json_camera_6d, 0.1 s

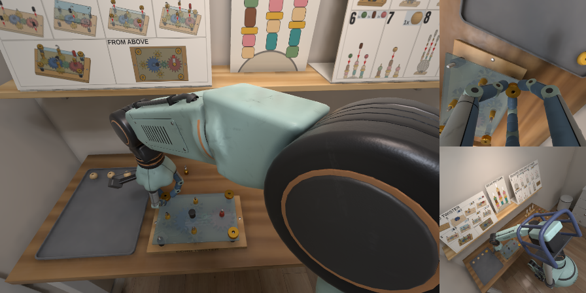R -154 139 530, 0 73 69, 5 -69 73, 21, tips 0 -17 146, 16 9 146, -18 10 146. Base. Head -3 42. Camera 518, 0 -74 -67
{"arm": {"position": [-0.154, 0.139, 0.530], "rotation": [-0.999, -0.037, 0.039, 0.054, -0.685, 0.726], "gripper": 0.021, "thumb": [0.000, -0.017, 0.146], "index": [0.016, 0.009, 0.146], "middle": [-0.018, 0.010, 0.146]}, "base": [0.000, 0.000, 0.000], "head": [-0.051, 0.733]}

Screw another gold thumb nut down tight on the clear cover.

{"arm": {"position": [-0.156, 0.139, 0.532], "rotation": [-0.852, -0.358, 0.383, 0.524, -0.585, 0.619], "gripper": 0.006, "thumb": [0.000, -0.006, 0.142], "index": [0.003, 0.001, 0.139], "middle": [-0.004, 0.002, 0.140]}, "base": [0.000, 0.000, 0.000], "head": [-0.051, 0.733]}
